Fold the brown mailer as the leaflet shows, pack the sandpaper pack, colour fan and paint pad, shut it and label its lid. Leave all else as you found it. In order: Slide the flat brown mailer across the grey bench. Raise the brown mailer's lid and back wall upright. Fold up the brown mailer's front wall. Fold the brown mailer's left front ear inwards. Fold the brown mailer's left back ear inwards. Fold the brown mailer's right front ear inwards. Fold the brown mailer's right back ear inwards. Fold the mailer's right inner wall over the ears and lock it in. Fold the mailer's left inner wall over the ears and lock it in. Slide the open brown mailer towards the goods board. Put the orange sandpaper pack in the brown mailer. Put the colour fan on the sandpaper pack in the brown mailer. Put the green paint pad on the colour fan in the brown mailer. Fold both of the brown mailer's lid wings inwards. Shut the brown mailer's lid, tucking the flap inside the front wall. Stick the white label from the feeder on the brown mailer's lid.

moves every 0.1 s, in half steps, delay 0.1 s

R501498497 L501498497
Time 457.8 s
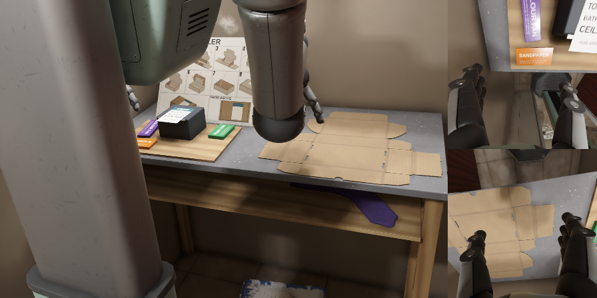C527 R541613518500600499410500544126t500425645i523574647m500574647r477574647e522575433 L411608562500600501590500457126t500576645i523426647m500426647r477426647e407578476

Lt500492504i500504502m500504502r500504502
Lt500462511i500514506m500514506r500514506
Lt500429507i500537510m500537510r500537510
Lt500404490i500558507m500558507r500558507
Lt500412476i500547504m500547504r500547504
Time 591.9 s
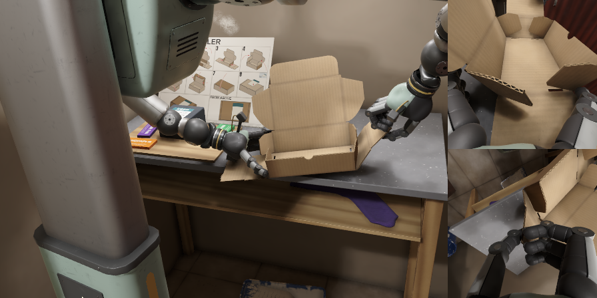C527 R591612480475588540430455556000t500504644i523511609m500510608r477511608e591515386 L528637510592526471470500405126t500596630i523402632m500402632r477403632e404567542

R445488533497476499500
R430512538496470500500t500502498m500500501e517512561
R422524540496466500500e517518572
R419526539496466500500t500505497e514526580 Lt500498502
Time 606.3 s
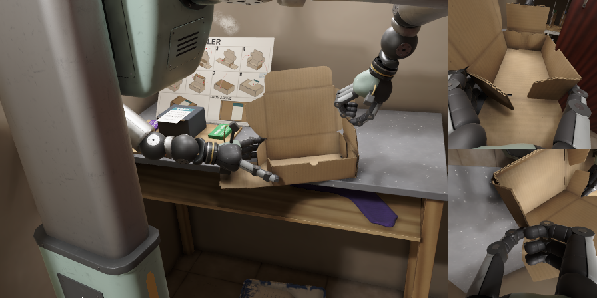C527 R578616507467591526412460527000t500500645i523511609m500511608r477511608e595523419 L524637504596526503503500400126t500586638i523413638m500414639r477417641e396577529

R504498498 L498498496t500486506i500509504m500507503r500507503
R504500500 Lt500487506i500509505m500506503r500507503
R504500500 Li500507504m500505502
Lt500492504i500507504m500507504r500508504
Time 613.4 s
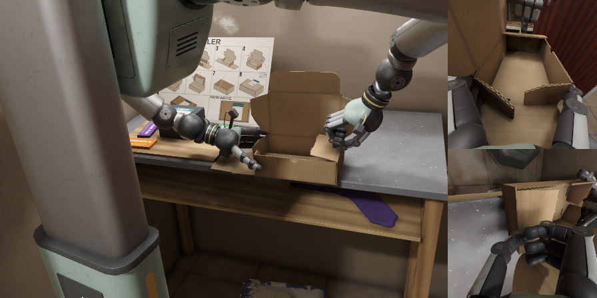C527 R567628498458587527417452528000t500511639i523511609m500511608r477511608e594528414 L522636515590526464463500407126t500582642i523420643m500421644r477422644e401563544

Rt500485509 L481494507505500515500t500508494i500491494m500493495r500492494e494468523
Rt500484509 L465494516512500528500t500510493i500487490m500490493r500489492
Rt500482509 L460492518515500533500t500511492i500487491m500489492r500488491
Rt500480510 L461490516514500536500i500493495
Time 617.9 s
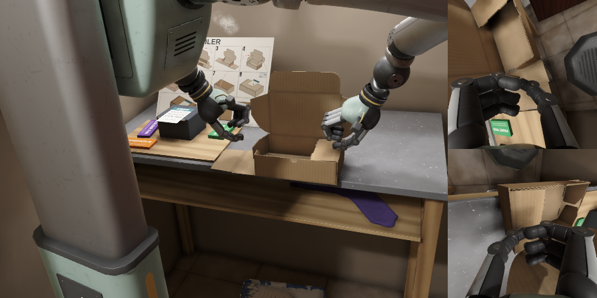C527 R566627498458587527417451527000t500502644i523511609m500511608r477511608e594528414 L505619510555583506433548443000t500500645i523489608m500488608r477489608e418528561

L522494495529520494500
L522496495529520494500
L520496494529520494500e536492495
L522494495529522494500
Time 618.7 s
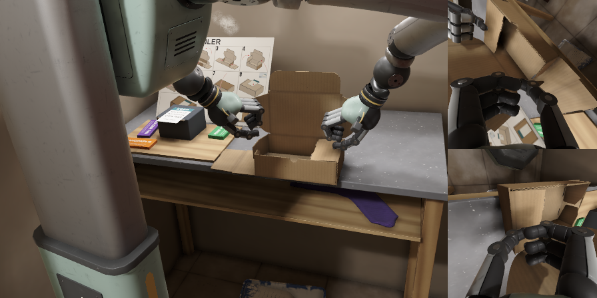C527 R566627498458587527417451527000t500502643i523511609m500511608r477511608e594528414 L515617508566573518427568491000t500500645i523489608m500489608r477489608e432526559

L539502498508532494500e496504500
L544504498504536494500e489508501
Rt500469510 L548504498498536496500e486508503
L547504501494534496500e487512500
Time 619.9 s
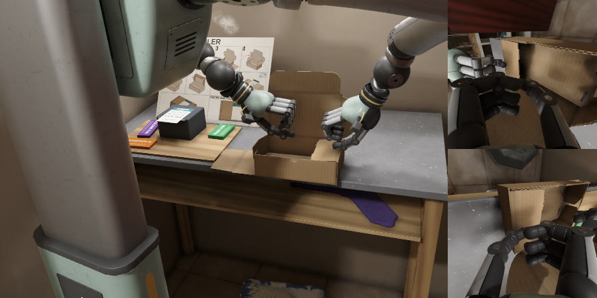C527 R566627498458587527417451527000t500501644i523511609m500511608r477511608e594528414 L537619506572567479441574533000t500500645i523489608m500489608r477489608e433528558

hold
Rt500468509
L503502501
hold
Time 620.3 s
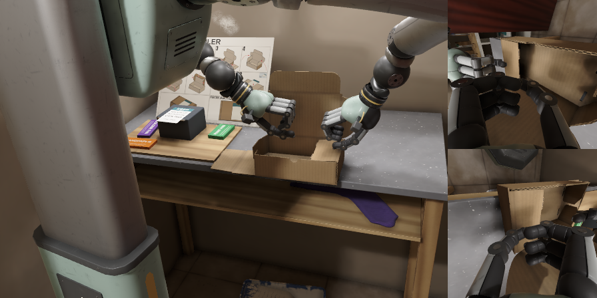C527 R566627498458587527417451527000t500501644i523511609m500511608r477511608e594528414 L537619506572567479441574532000t500500645i523489608m500489608r477489608e433528558

hold
Rt500469509
hold
R504524495501502502500 L512502496499500498500
R505524493503500510500 L530504489497500495500
R507524492505500515500t500470509 L546506481495502491500
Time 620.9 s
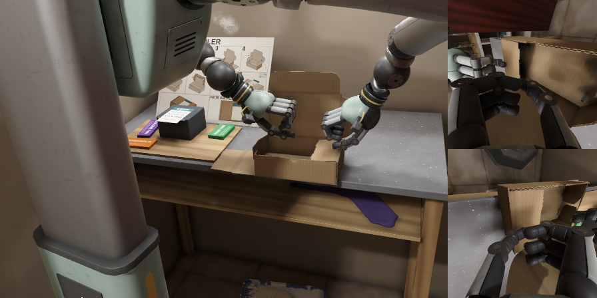C527 R566627498457586527418450527000t500501644i523511609m500511608r477511608e594528413 L538619506572566479441574532000t500500645i523489608m500489608r477489608e434529558

R507524492505498518500 L552506478495502491500e535526480
R504524491505498518500 L552506478497500490500e538522478
R504524491505500518500 L554508479497500490500
R504524491506500517500 L543518483496502488500
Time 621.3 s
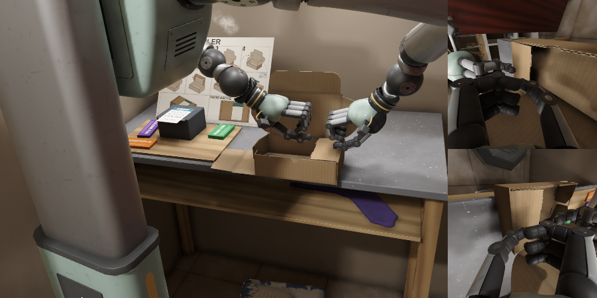C527 R566627498446578531424438523000t500501644i523511609m500511608r477511608e594529413 L549620502576561476446579530000t500500645i523489608m500489608r477489608e441534554

R502524490506498517500t500471508 L525536487495502487500
R500524491504498516500 L511546495496502488500
R500524491504498516500 L509544495
R507522487504498516500 L512540496501500502500
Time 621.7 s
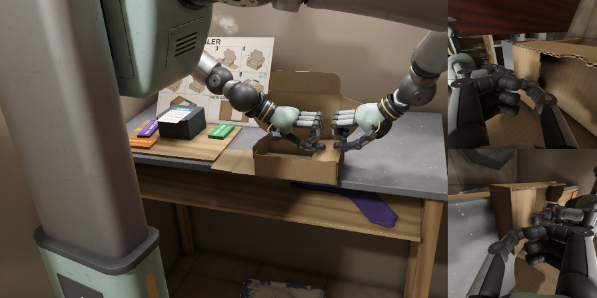C527 R567627498435568534433428518000t500502644i523511609m500511608r477511608e593532414 L556627499580553473454584528000t500499645i523489608m500489608r477489608e444544549

R519524484504498516500 L516540496503498510500t500502501e529510478
R524530481503500514500 L515536499505496515500
R519540484 L512532501506498512500t500506503
R507542487 L512522501504500507500t500506503
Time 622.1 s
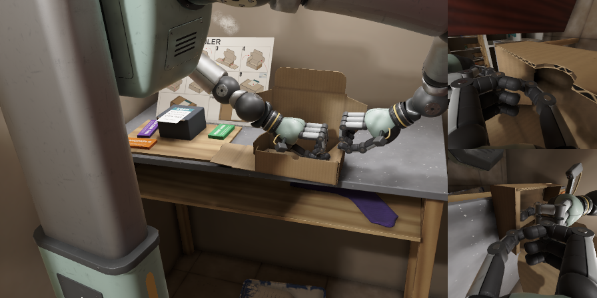C527 R570628496427558536442420513000t500502643i523511609m500511608r477511608e593534417 L559635498578558475449581529000t500496643i523489608m500489608r477489608e449547544

L512510496501500502500t500505502
R494508501t500483504 L513500495498500496500t500504502
Rt500494502 L510498493
Rt500501500 L507498492500500496500
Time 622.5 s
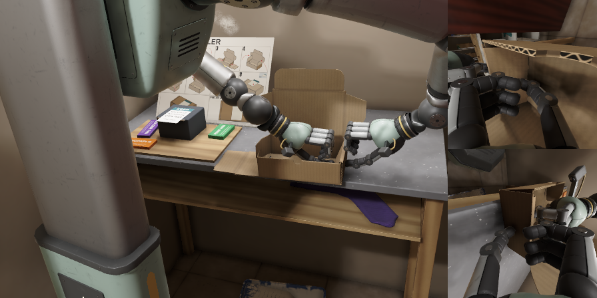C527 R572633495427558536443419514017t500476652i523511609m500511608r477511608e592537419 L562638498576560476447580530000t500501645i523489608m500489608r477489608e451548542

Rt500505500
Rt500508499 L503500496t500501501
Rt500511498 Lt500500501
Rt500513497 Lt500500501
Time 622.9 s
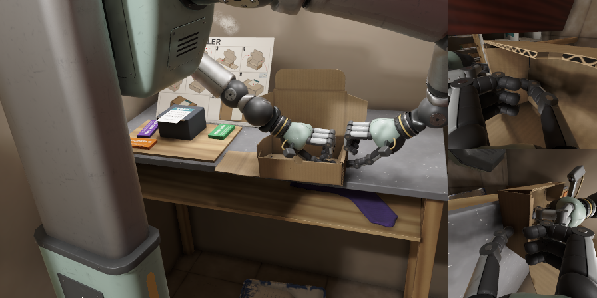C527 R572633495428559536442420514018t500475653i523511609m500511608r477511608e592537419 L563638497577559476449580530000t500502646i523489608m500489608r477489608e451549541

R496498500t500515496 Lt500500501
R502498499502496504500t500517495 Lt500501500
R509498500503494505500t500519494 Lt500501500
R514498502503494505500t500518494
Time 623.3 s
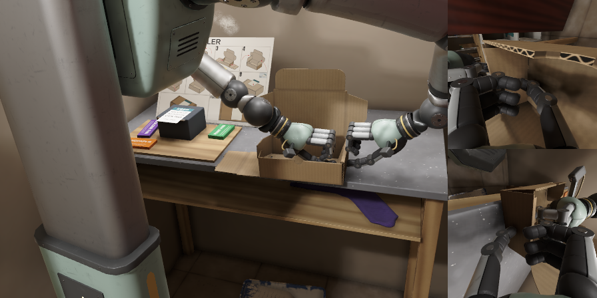C527 R573634494427558535442419514011t500482651i523511609m500511608r477511608e592537420 L563638497577559476449580530000t500500646i523489608m500489608r477489608e451549541

R516498501502496504500t500516494
R509498500501498502500t500515493 Lt500499500
Rt500513494
Rt500510495
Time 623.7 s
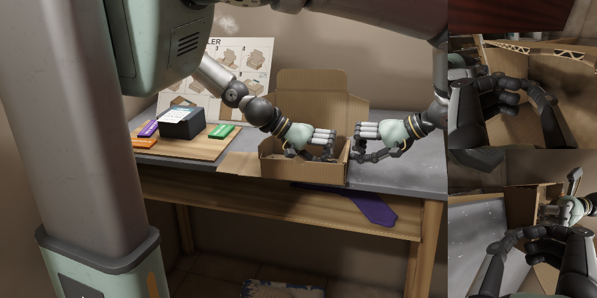C527 R577634494424556534444418511000t500500645i523511609m500511608r477511608e591537425 L563638497577558475449581530000t500501645i523489608m500489608r477489608e452549541

Rt500506497
hold
L504498498
R496498500501498502500 L513498495499498498500
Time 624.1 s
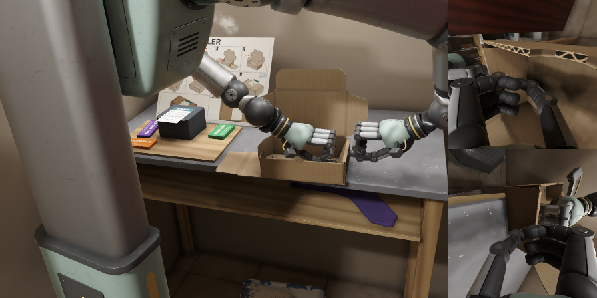C527 R577634494424556534444418511000t500507641i523511609m500511608r477511608e591537426 L563638497577558476449581530000t500500645i523489608m500489608r477489608e452549541

R493498499502498504500t500501500 L521496494499494498500
R489498501503498505500t500500501 L528494493499494498500
R486498503501498506500t500499501 L531494491498496496500
R486498503501498506500t500498502 L530494489e526504476
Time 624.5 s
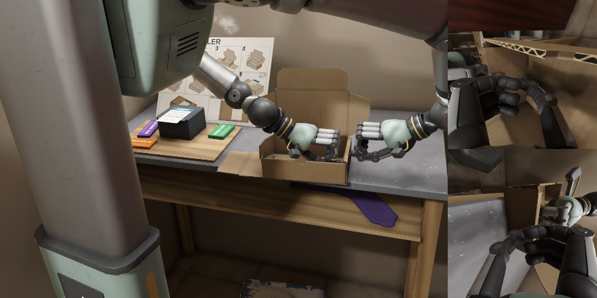C527 R577633494423554534446416510000t500507642i523511609m500511608r477511608e591538427 L566638496578558477448581528000t500500645i523489608m500489608r477489608e453551539

R483498502t500497502 L526492489501498497500e526500480
R474498506t500496502
R466500508t500496502 L518492491t500497499
L518494491498500496500t500495499
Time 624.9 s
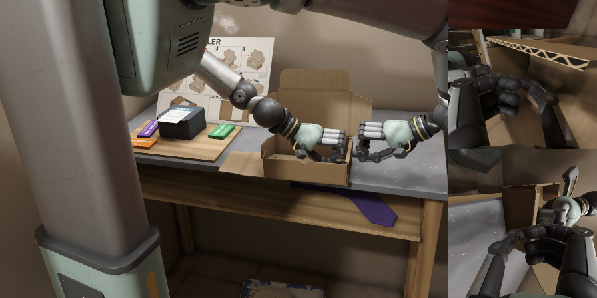C527 R578633494422552534447415510000t500503643i523511609m500511608r477511608e591538428 L569638496578558479448581528000t500503646i523489608m500489608r477489608e456550537

hold
hold
R479502506500498500500t500499503 L514494493495500496500t500494499
R487500505499498498500 L511496495493500495500t500493498
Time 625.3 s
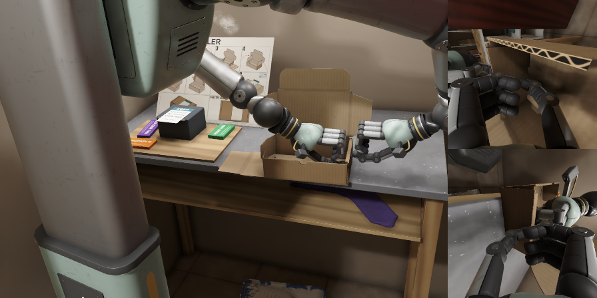C527 R578633494422553534447416510000t500501643i523511609m500511608r477511608e591538428 L569638496578558478447581527000t500503646i523489608m500489608r477489608e456550537

R494498501498498496500 L509498495490500494500t500492498
R500496500498498492500t500498504 L505496497490500494500t500492497
R503486501498496483500t500497503 L504496495491500496500
R503474501495492473500t500497503 L503496496491500496500t500493497
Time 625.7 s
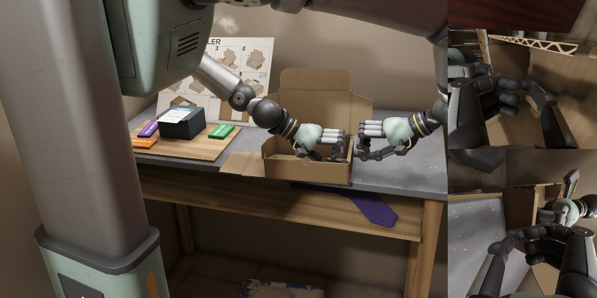C527 R579632494425557533443419510000t500501646i523511609m500511608r477511608e591536427 L570638496580555475449583522000t500501646i523489608m500489608r477489608e454552537

R501470502494490467500 L500498496491500496500
R499468503496492466500t500498501 L496500497491500496500
R495470503498492465500e513458478 L496500500490500498500
R493472504498492465500t500501499 L496500502490500498500t500502500
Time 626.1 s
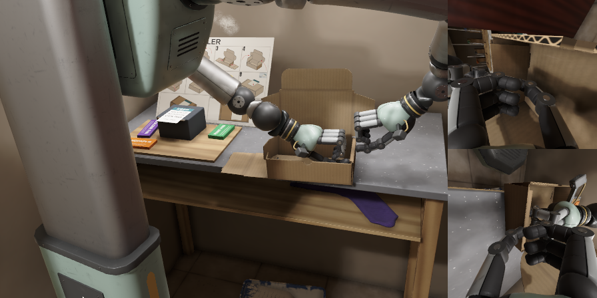C527 R580627494438574526425435508000t500497648i523511609m500511608r477511608e594528420 L570638496581551472452586516000t500495644i523489608m500489608r477489608e453555536

R488476506499492467500t500502498 L496500502492500497500t500504501
R479484506500492469500t500503497 L496500500492500497500t500505502
R469490509502492468500 L496498500492500497500
R467498510502492472500 L497498499495500498500
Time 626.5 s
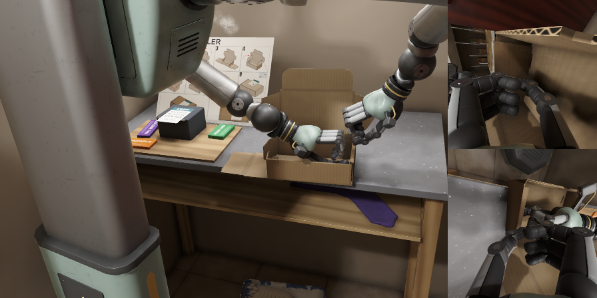C527 R577623496457588522410456503000t500500646i523511609m500511608r477511608e596521416 L570638496582548468453587510000t500498644i523489608m500489608r477489608e452557535

R477498507501494484500 L497498499497500499500
hold
hold
hold
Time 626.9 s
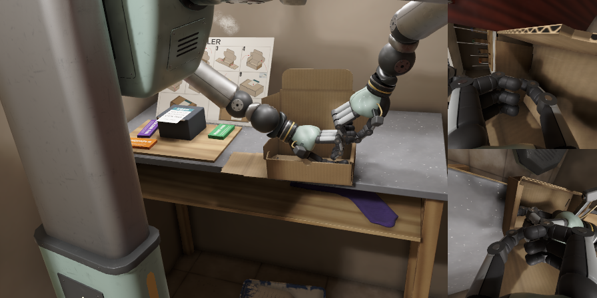C527 R574623497466591522406465500000t500500645i523511609m500511608r477511608e596520416 L570638496582547467453588509000t500500645i523489608m500489608r477489608e452557535

hold
hold
L495496498
L495496498
hold
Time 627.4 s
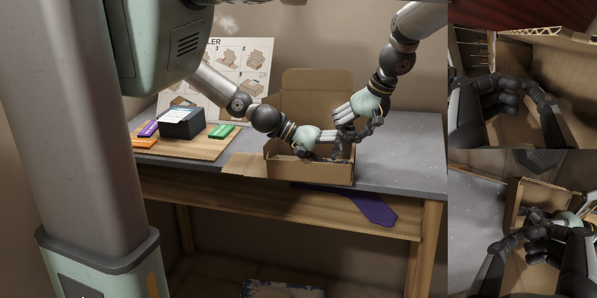C527 R574623497465591522406465500000t500500645i523511609m500511608r477511608e596520416 L570638496582547467453588509000t500500645i523489608m500489608r477489608e451557535

hold
R505504497502498499500 L501498497
R514510497502496499500 L504498498500498500500
R510516497 L505498497
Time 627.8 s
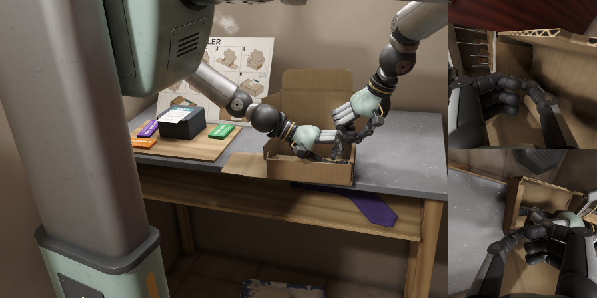C527 R574624497465591522406465499000t500500645i523511609m500511608r477511608e596520416 L570638496582547467453588509000t500500645i523489608m500489608r477489608e452557535

R502520499 L505498497499498498500
R497520499 L505498497499498498500
R496520497 L505498497500498500500
R495518498t500496503
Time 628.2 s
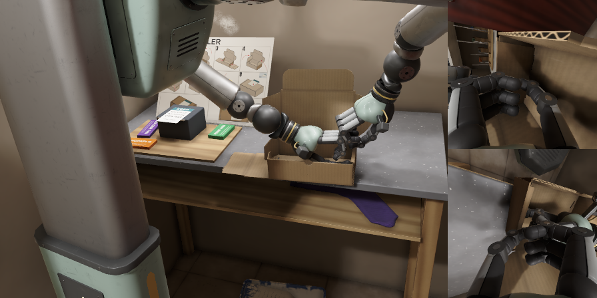C527 R576627497465591522406465498000t500503643i523511609m500511608r477511608e596522417 L571638495583547468453588507000t500500645i523489608m500489608r477489608e452558534

hold
R495512496t500493504 L505496497
Rt500492505 Lm500500501
Rt500491505m500501501
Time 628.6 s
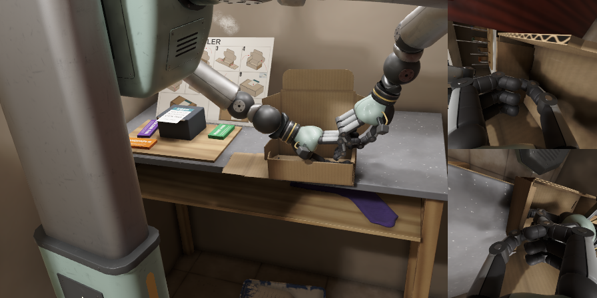C527 R576628497465591522406465497000t500507641i523511609m500511608r477511608e595522418 L571638495583547469453588507000t500500645i523489608m500489608r477489608e453558533

Rt500490506
Rt500488506
Rt500487507 L489488501508500503500
Rt500486507 L468478507520500508500e492458538
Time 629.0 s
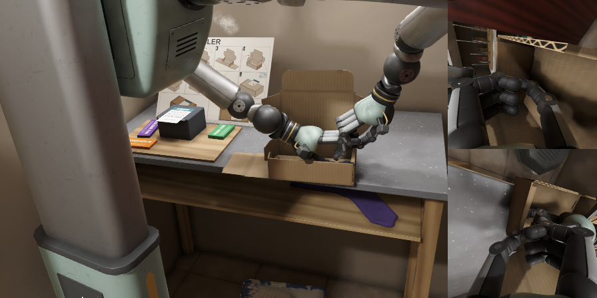C527 R576628497465591522406465497000t500506641i523511609m500511608r477511608e595522418 L571638495583547469453588507000t500500645i523489608m500489609r477489608e453558533

R495510496497500499500t500485508 L450464508527500513500e489436553
Rt500484508 L441454508531498518500r500499500e487428554
Rt500483508 L444456509529498517500e491436543
Rt500482508 L454460508523498515500e496444531
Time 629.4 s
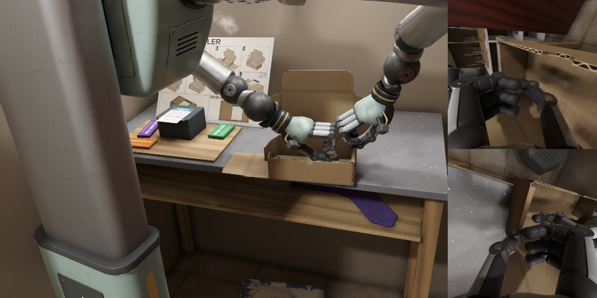C527 R576628497465591522406465497000t500505642i523511609m500512609r477511608e595522418 L562632497578559479445581522000t500500645i523489608m500489609r477489608e450547543

R498502496t500481508 L456468507518498513500e493454526
R498490496t500480508 L449472510516498510500e486462525
R496478497t500481507 L434470516519496511500e478460527
R491468500499504498500 L420464519522496511500e474452529
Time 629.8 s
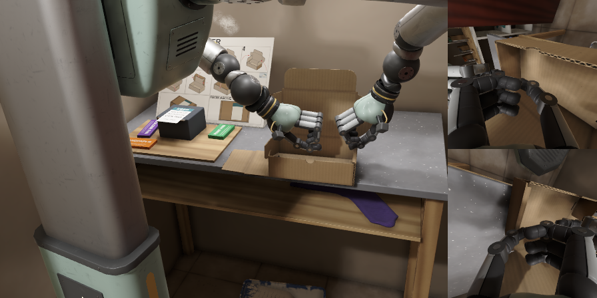C527 R576627497465591521406465497000t500498646i523511609m500512609r477511608e596522417 L551625499572568489438571533000t500500645i523489608m500489609r477489608e447537550

R481470503496512497500t500496501 L411466523523496511500e469456527
R470478507495518498500t500510496 L407478529524496508500e464466525
R464490509494522496500t500513495 L409492537522498504500e452478525
R460500509491522496500t500512495 L413504545519498502500e427504524
